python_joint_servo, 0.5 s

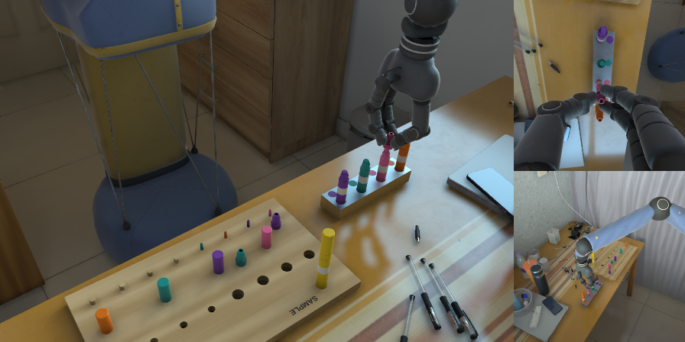R joints 112 -5 -120 66 -71 36 -22, 866 168 142, -6 -1 -100, -100 -4 6, 1, tips 0 -14 176, 15 10 178, -15 10 178. Torso joints 551. Base. Camera 1369 -461 686, -65 42 -64, 54 84 0
arm.servo_j([1.955, -0.095, -2.100, 1.149, -1.236, 0.620, -0.377])
arm.gripper.move(0.001)
arm.move_thumb(0.000, -0.014, 0.176)
arm.move_index(0.015, 0.010, 0.178)
arm.move_middle(-0.015, 0.010, 0.178)
torso.move(0.551)
base.move(0.000, 0.000, 0.000)

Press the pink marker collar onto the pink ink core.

arm.servo_j([1.943, -0.092, -2.099, 1.158, -1.228, 0.605, -0.369])
arm.gripper.move(0.000)
arm.move_thumb(0.000, -0.009, 0.175)
arm.move_index(0.015, 0.006, 0.176)
arm.move_middle(-0.015, 0.007, 0.176)
